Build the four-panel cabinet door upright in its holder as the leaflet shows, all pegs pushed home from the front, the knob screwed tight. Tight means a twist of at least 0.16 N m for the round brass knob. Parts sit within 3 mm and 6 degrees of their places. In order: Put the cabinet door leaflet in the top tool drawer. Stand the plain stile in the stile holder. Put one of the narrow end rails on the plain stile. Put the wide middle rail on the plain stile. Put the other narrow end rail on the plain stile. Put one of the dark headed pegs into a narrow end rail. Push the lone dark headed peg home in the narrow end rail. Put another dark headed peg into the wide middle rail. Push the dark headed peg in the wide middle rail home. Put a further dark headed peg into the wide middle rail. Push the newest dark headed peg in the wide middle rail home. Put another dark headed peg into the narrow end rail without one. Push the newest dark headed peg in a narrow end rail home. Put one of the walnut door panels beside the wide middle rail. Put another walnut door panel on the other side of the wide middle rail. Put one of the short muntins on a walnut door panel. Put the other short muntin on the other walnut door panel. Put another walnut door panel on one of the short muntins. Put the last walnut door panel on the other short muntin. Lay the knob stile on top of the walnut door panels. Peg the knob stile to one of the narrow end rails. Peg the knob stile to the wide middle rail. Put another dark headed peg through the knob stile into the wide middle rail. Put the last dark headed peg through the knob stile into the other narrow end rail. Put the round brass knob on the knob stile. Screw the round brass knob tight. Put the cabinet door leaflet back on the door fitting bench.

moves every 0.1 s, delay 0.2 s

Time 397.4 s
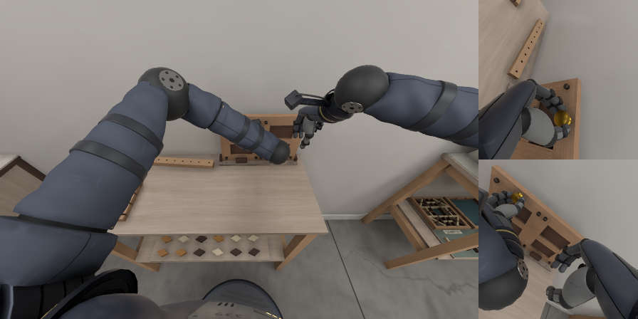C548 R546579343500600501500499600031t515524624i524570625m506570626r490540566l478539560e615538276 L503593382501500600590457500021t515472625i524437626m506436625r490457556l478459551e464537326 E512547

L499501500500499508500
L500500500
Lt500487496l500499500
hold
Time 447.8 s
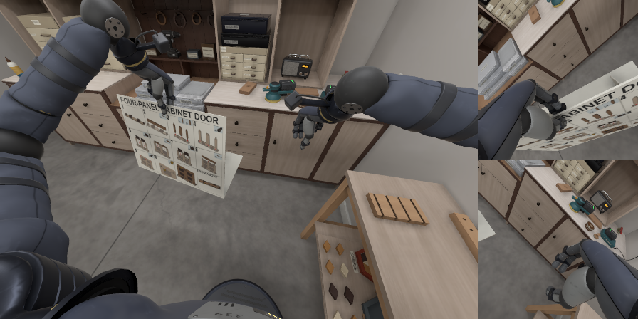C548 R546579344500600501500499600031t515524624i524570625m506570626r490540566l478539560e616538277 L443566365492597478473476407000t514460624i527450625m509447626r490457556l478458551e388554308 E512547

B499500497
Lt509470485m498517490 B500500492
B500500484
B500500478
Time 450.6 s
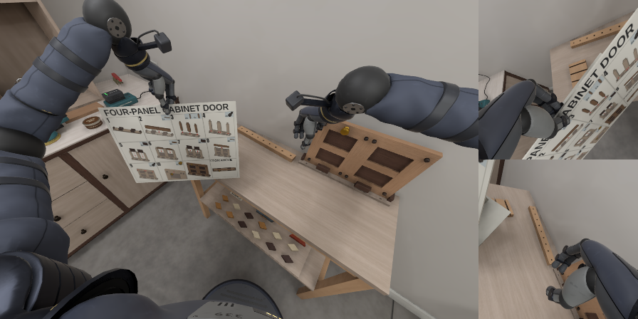C548 R546580343500600501500499600031t515524624i524570625m506570626r490540566l478539560e617538272 L444566365493597477473476407000t521460624i524447626m505451624r490457556l478458551e390554311 E512547

B500500430
Lt494471485m500509495 B500500435
B500500439
L499499499t493472485i498519491m499508496 B500500443
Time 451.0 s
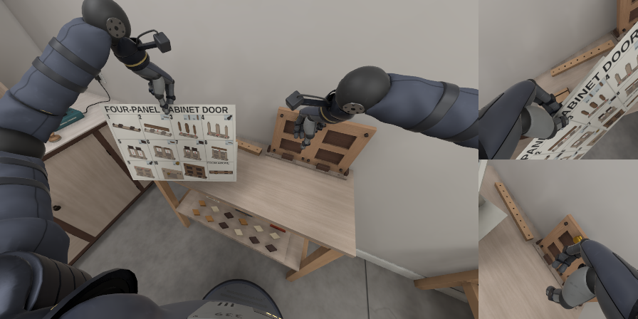C548 R546580343500600501500499600031t515524624i524570625m506570626r490540566l478539560e616538276 L444566365493597477473476407000t519459624i521447626m506450624r490457556l478458551e388554308 E512547

Lm498507497 B500500448
R499500499 B500500454
Lt492471485i496517492m499508496 B500500459
R499500500 L499498499m499510495 B500500464
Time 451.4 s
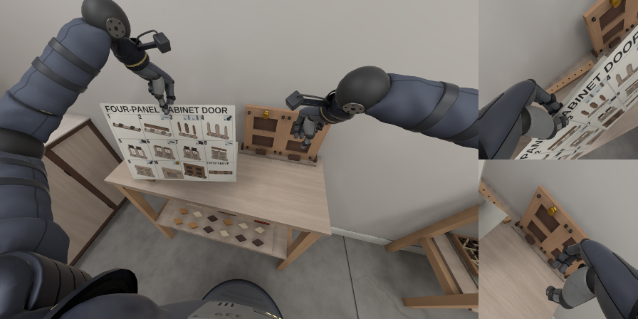C548 R546580343500600501500499600031t515524624i524570625m506570626r490540566l478539560e616538276 L444566365493597477473476407000t519460624i523447626m506449625r490457556l478458551e388554308 E512547

Li495514493m499513493 B500500470
L499499499t501472486i493511495m498515492 B500500477
Lt507474488i495506497m497517491 B500500483
R498499500 L498499499t513475489i497502499m498521488 B500500489
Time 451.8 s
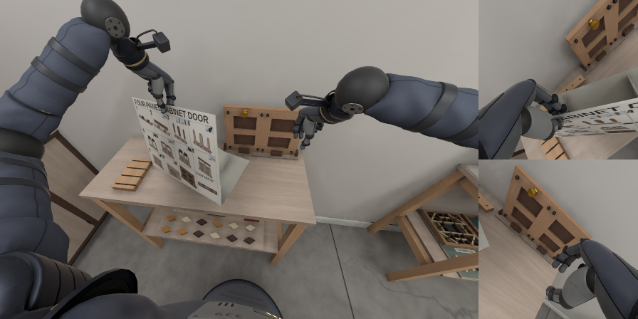C548 R546580343500600501500499600031t515524624i524570625m506570626r490540566l478539560e615538276 L443566365493597477473476407000t506458623i526454623m508445627r490457556l478458551e388554308 E512547

Lt517475489m500524486
Lt517479491i499505498m496521488
hold
Lt519479491i499503498m496522486
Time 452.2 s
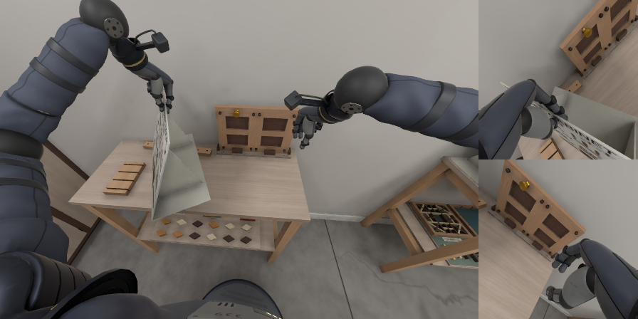C548 R546580343500600501500499600031t515524624i524570625m506570626r490540566l478539560e615538276 L443566365493597477473476407000t501452620i521457622m508445627r490457556l478458551e387554308 E512547

R501500499 Lt520479491i499502499m496523486
Lt521478490
Lt522478490m496522487
L500499500500500501500t523477490
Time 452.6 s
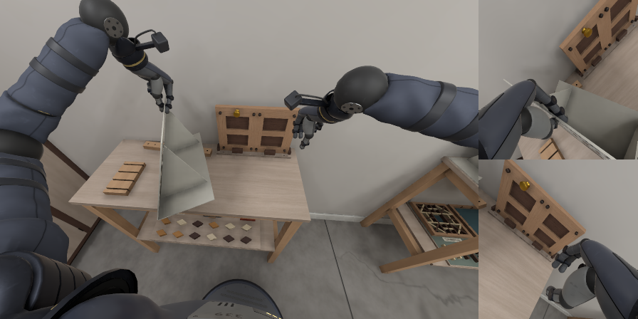C548 R546580343500600501500499600031t515524624i524570625m506570626r490540566l478539560e615538276 L443566365493597477472476407000t501453620i521458621m508444627r490457556l478458551e387554308 E512547

Lt524477489m497523485
hold
Lt525478489m496523486
Lt526477489i498504498
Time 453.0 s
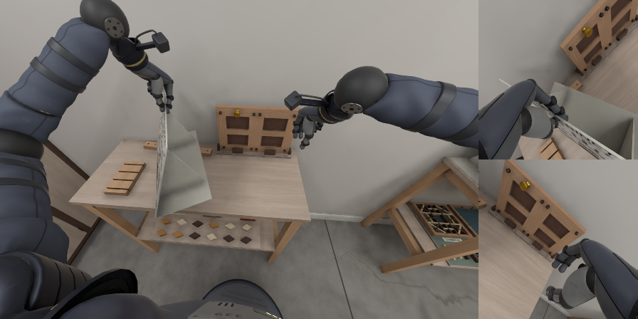C548 R546580343500600501500499600031t515524624i524570625m506570626r490540566l478539560e615538276 L443566365493597477473476407000t503453620i522457622m508444627r490457556l478458551e388554308 E512547

L500499499500499500500
L500499500500497500500i498506497m497524485
L500499500500496501500
L500499500500495501500t526477488m497525484
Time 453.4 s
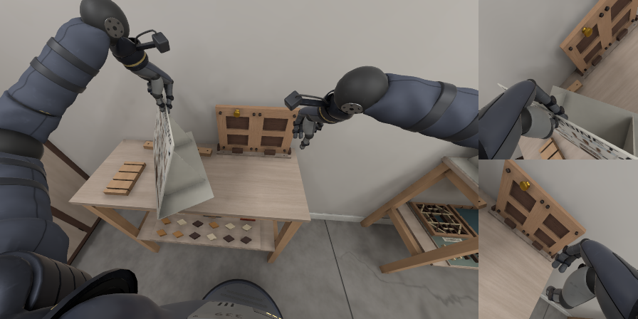C548 R546580343500600501500499600031t515524624i524570625m506570626r490540566l478539560e615538276 L443566365493597477473476407000t503453620i521455623m508444628r490457556l478458551e388554308 E512547

L500499500500494500500
L500499500500492500500
L500499500500491501500
L500500500500490501500
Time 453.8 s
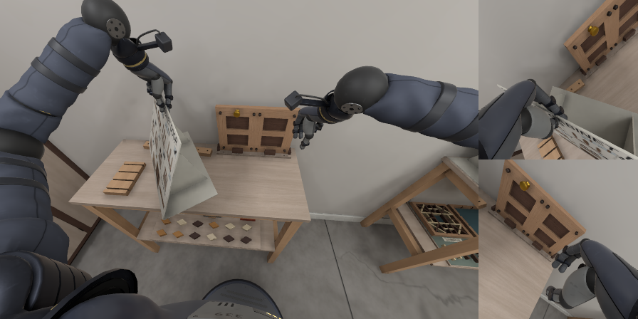C548 R546580343500600501500499600031t515524624i524570625m506570626r490540566l478539560e615538276 L443566365495597477480476405000t503453621i521456623m507444627r490457556l478458551e388554308 E512547

L499500501500489500500
L499501501500489500500
L499501501500488501500i500505498
L500502502499487501500e502494501
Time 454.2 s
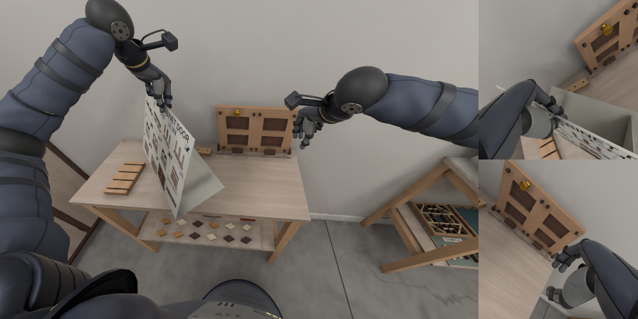C548 R546580343500600501500499600031t515524624i524570625m506570626r490540566l478539560e615538276 L443567365498597477495476403000t503454621i521456623m507444627r490457556l478458551e388554308 E512547

L500502503500486500500
L499502503500486500500t526476488i498506497e501496501
L499503503500486500500i498508496
L499504504500486500500e503493502
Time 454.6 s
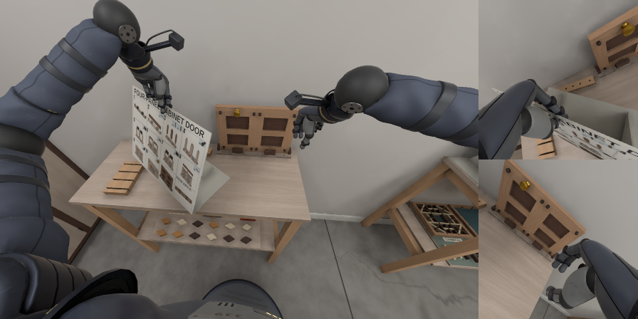C548 R546579343500600501500499600031t515524624i524570625m506570626r490540566l478539560e615538276 L443568366503597476514476404000t503454621i522455624m507444627r490457556l478458551e389552309 E512547

L499505504500486501500e502491501
L498503505500486501500e503493502
L499504505500486500500i496508495e504494503
L499505505500486500500e504495503
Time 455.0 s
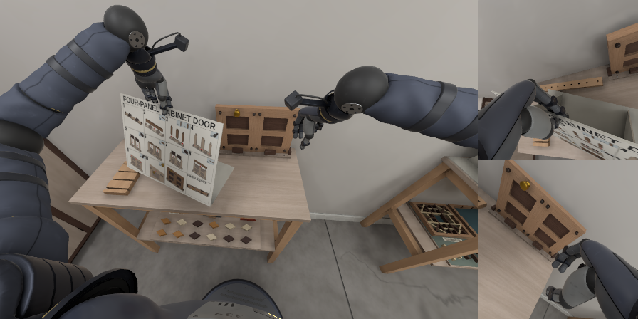C548 R546579343500600501500499600031t515524624i524570625m506570626r490540566l478539560e615538276 L442570368508597478534476409000t503454621i523456623m507444627r490457556l478458551e390549310 E512547

L499505505500487500500e504495503
L499505505499488500500i499506497e504494503
L499505505499489500500i500505498e503494502
L499505505500490500500e503496502
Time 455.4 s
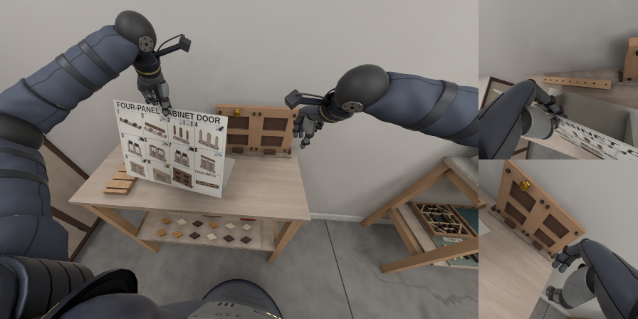C548 R546579343500600501500499600031t515524624i524570625m506570626r490540566l478539560e615538276 L442572371513597480553476418000t503454621i520455623m507444627r490457556l478458551e391547311 E512547

L499505504500491501500e504498503
L499504504500492501500i499508496m498525483e504498503
L499503504500493500500e503497502
L500502503500494500500e502496501
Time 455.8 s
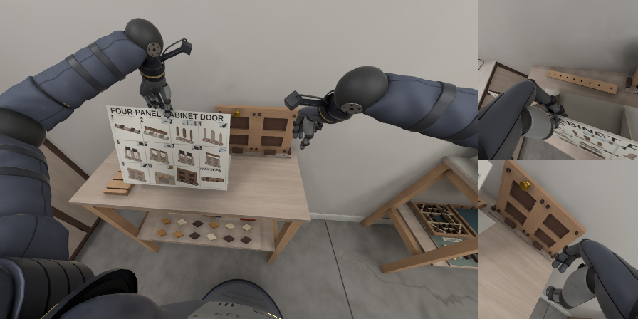C548 R546580343500600501500499600031t515524624i524570625m506570626r490540566l478539560e615538276 L442575373516597482565476428000t503454621i522454624m507444628r490457556l478458551e393546312 E512547

L500501502500495500500t526475487i496509495
L500501501499497500500
L500501500499498500500
hold
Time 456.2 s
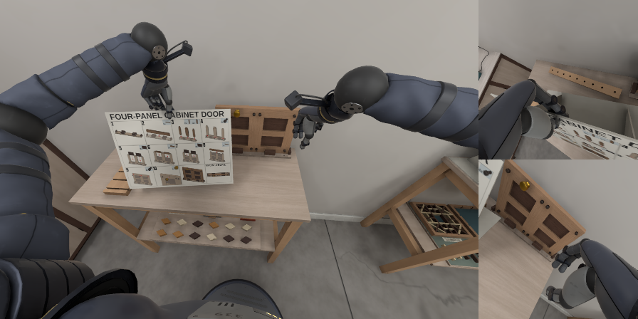C548 R546580343500600501500499600031t515524624i524570625m506570626r490540566l478539560e615538276 L441577375517597484571476434000t504454621i523455623m507444627r490457556l478458551e394545312 E512547

hold
hold
hold
hold
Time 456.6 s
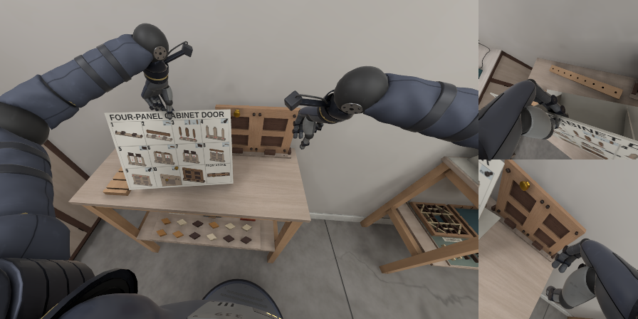C548 R546580343500600501500499600031t515524624i524570625m506570626r490540566l478539560e615538276 L441577375518597484572476435000t503454621i523455623m507444627r490457556l478458551e394545313 E512547

hold
hold
L503503499500502500500
L506508500500504500500
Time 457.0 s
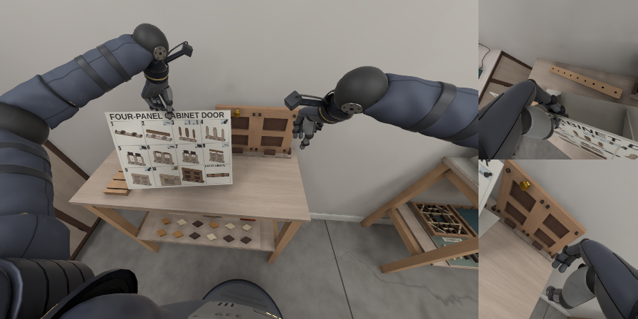C548 R546580343500600501500499600031t515524624i524570625m506570626r490540566l478539560e615538276 L442577375518597484572476435000t503454621i523455623m507444627r490457556l478458551e394545313 E512547

L507511501499505500500
L507511501499506500500
L507510501500506500500e500501500
L506510500500505500500
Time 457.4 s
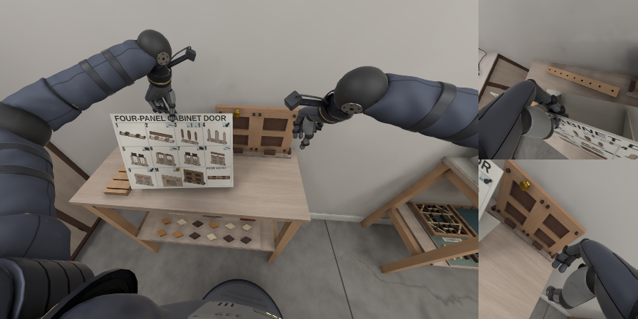C548 R546580343500600501500499600031t515524624i524570625m506570626r490540566l478539560e615538276 L443581375517597483569476432000t503454621i523455623m507444627r490457556l478458551e394546313 E512547

L505509500500504500500
L505509500500503500500
L503507500
L500506500
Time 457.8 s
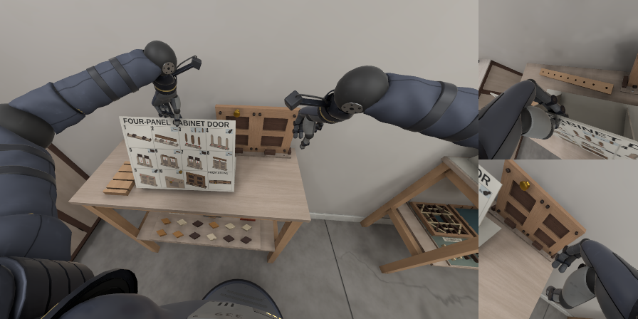C548 R546580343500600501500499600031t515524624i524570625m506570626r490540566l478539560e615538276 L446586376515597482563476427000t503454621i523455623m507444627r490457556l478458551e394547313 E512547

L498505501499500499500
L497504502
L496503503498500499500
L496503503498500498500
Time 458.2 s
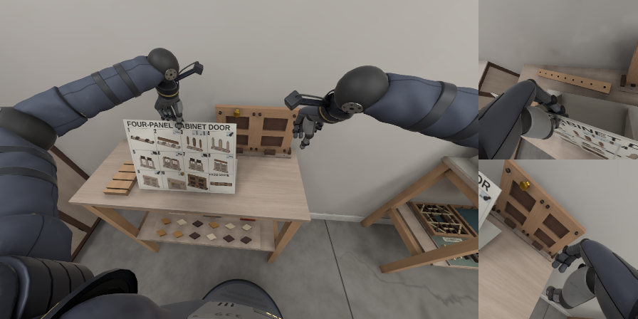C548 R546580343500600501500499600031t515524624i524570625m506570626r490540566l478539560e615538276 L447589376516597481562475426000t503454621i523455623m507444627r490457556l478458551e394549313 E512547

L498503505498501499500
L500503506497500500500
L501503507496500500500
L501503507
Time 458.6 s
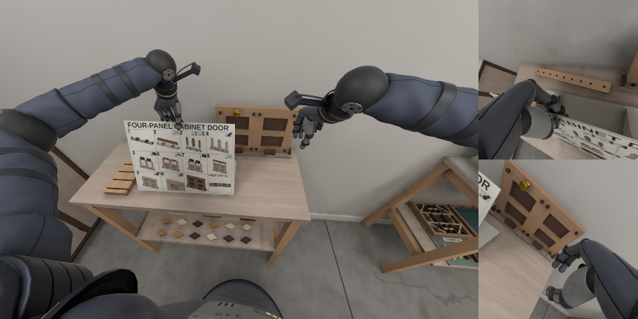C548 R546580343500600501500499600031t515524624i524570625m506570626r490540566l478539560e615538276 L445590378518596479561472426000t503454621i523455623m507444627r490457556l478458551e394550313 E512547

L501501504499500501500
hold
L500499499500500500500
hold
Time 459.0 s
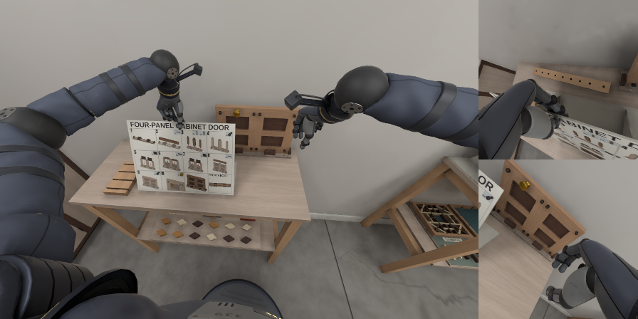C548 R546580343500600501500499600031t515524624i524570625m506570626r490540566l478539560e615538276 L445592380517595475562470427000t503454621i523455623m507444627r490457556l478458551e397550315 E512547

L500500499t517479491i497507497m498519489
Lt507493499i499502499m499507497
Lt500501500i500499500m500499500
Lt501502500i501498500m499498500
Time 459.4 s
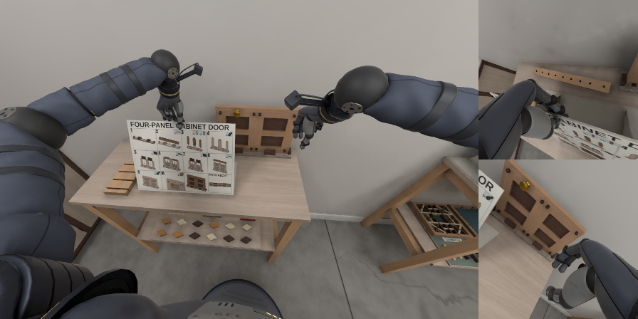C548 R546580343500600501500499600031t515524624i524570625m506570626r490540566l478539560e615538276 L446592380517595475562470427000t503454621i523455623m507444627r490457556l478458551e397550316 E512547

Lt502504500i501496500m500497499
Lt502504500m500497499
Lt507515502i501484501m500489498r500502503l501502502
Lt509524503i502479502m499482498r500502506l500501503
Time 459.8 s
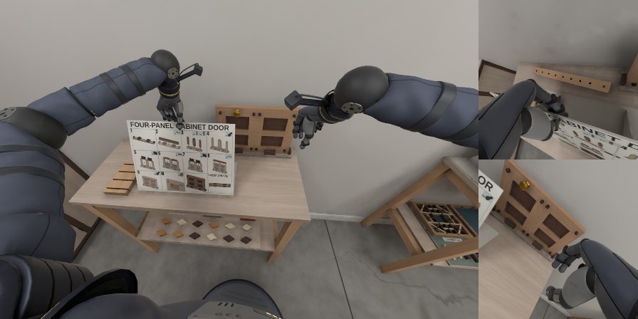C548 R546580343500600501500499600031t515524624i524570625m506570626r490540566l478539560e615538276 L445592380517595475562470427000t502457621i523452624m507441628r490457556l478458551e397550316 E512547

Lt508528503i502471502m499481499r500500505l501502505
Lt505519502i500479501m500486500r500500503l500501503
Lt503509500m500493500r500500502l501502503
Lt502503500i498496500r500500502l501501503
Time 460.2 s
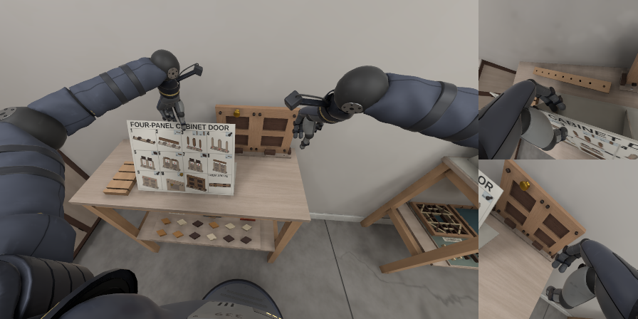C548 R546580343500600501500499600031t515524624i524570625m506570626r490540566l478539560e615538276 L445592380517595475562470427045t512483624i526425626m506421626r490458561l479460555e397550316 E512547

Lr500500502
Lt501501500r500500502l500500502
hold
Lr500501501l500500501
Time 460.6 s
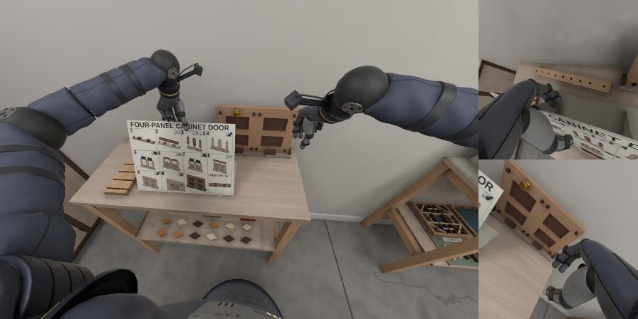C548 R546580343500600501500499600031t515524624i524570625m506570626r490540566l478539560e615538276 L445592380517595475562470427057t514489624i524417626m506417626r490459564l479461558e397550316 E512547

Lr500501501
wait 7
L500499501
L500495503
L501491505
L501487507
L500484508
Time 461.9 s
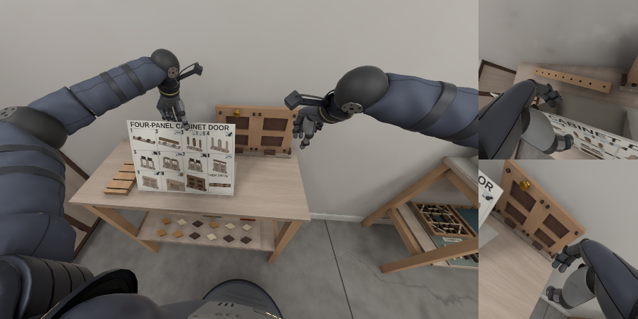C548 R546580343500600501500499600031t515524624i524570625m506570626r490540566l478539560e615538276 L445591381517595475562470427057t515489624i523417626m506417626r490460566l479461559e398550316 E512547

L500481508
L501478506
L500475495e501486499
L499473484
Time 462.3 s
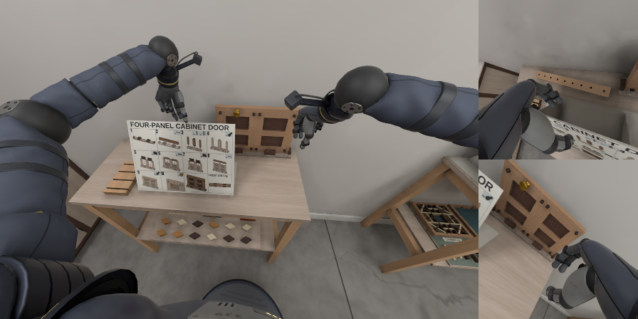C548 R546580343500600501500499600031t515524624i524570625m506570626r490540566l478539560e615538276 L446584384517595475562470427057t515489624i523417626m506417626r490460566l479461559e401547318 E512547

L498476479
L498480481e491490492
L499489489e495492495
hold
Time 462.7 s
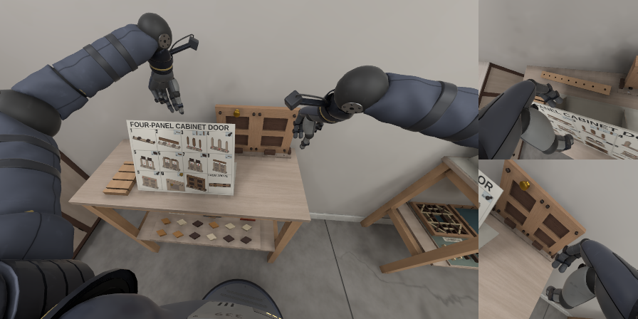C548 R546579343500600501500499600031t515524624i524570625m506570626r490540566l478539560e615538276 L445573379517595475562470427057t515489624i523417626m506417626r490460566l479461559e399542316 E512547

hold
hold
hold
hold
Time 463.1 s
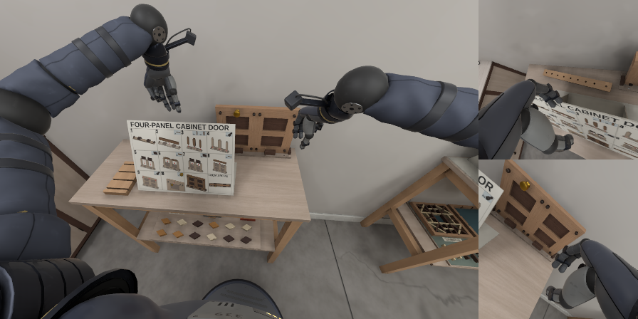C548 R546580343500600501500499600031t515524624i524570625m506570626r490540566l478539560e615538276 L445571376517595475562470427057t515489624i523417626m506417626r490460566l479461559e398540315 E512547

hold
hold
L500500500
hold
